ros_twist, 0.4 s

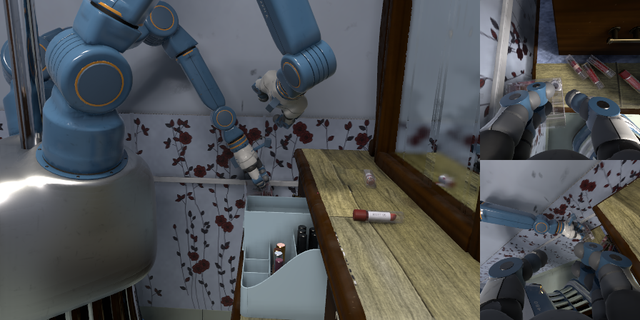R 414 -228 375, 46 79 -40, 46 -60 -66, 33, tips 0 -28 116, 15 27 117, -16 27 117. L 580 -23 118, 40 -34 -85, -66 -75 -1, 15, tips 0 18 116, 15 -16 117, -16 -22 120. Camera -226 -842 473, 64 73 -25, 75 -66 2

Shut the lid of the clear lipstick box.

right_twist: {linear: {x: 0.000, y: 0.000, z: 0.000}, angular: {x: 0.00, y: 0.00, z: 0.00}}
right_gripper: {position: 0.033}
right_thumb: {thumb_x: 0.000, thumb_y: 0.000, thumb_z: 0.000}
right_index: {index_x: 0.000, index_y: 0.000, index_z: 0.000}
right_middle: {middle_x: 0.000, middle_y: 0.000, middle_z: 0.000}
left_twist: {linear: {x: 0.001, y: -0.002, z: 0.008}, angular: {x: 0.00, y: 0.00, z: 0.00}}
left_gripper: {position: 0.020}
left_thumb: {thumb_x: 0.000, thumb_y: 0.000, thumb_z: 0.000}
left_index: {index_x: 0.000, index_y: 0.000, index_z: 0.000}
left_middle: {middle_x: 0.001, middle_y: 0.014, middle_z: -0.003}
